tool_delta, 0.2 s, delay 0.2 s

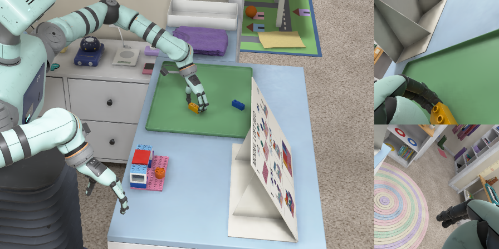R -160 933 987, 0 100 0, 88 0 -47, 81, tips 13 -10 103, 18 89 104, 3 90 105. L 59 1182 1739, 0 100 0, -68 0 73, 42, tips 13 -11 104, 18 -66 105, 3 -66 105. Base. Camera 1204, 2 59 81, 100 -3 0

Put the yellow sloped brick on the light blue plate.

R500500500t500500500 L527487462500500494485t502473494i499518496m500511498
